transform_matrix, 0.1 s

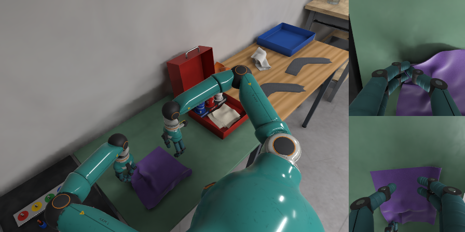R 446 -108 98, -1 1 -100, -100 0 1, 40, tips 0 -29 145, 12 28 147, -12 28 147. L 514 104 28, 0 1 -100, 1 -100 -1, 0, tips 0 7 146, 12 -2 147, -12 -1 147. Base. Camera -43 319 948, 53 -48 -70, -69 -73 -2
right matrix: -0.003 -1.000 -0.008 0.446 -1.000 0.003 0.006 -0.108 -0.006 0.008 -1.000 0.098; gripper: 0.040; thumb: 0.000 -0.029 0.145; index: 0.012 0.028 0.147; middle: -0.012 0.028 0.147
left matrix: 1.000 0.009 -0.005 0.514 0.009 -1.000 0.014 0.104 -0.004 -0.014 -1.000 0.028; gripper: 0.000; thumb: 0.000 0.007 0.146; index: 0.012 -0.002 0.147; middle: -0.012 -0.001 0.147
base: 0.000 0.000 0.000

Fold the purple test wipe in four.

right matrix: -0.003 -1.000 -0.008 0.445 -1.000 0.003 0.005 -0.108 -0.005 0.008 -1.000 0.098; thumb: 0.000 -0.030 0.145; index: 0.012 0.029 0.147; middle: -0.012 0.029 0.147
left matrix: 1.000 0.009 -0.008 0.529 0.009 -1.000 0.008 0.113 -0.008 -0.008 -1.000 0.039; thumb: 0.000 -0.009 0.137; index: 0.012 0.012 0.141; middle: -0.012 0.012 0.141
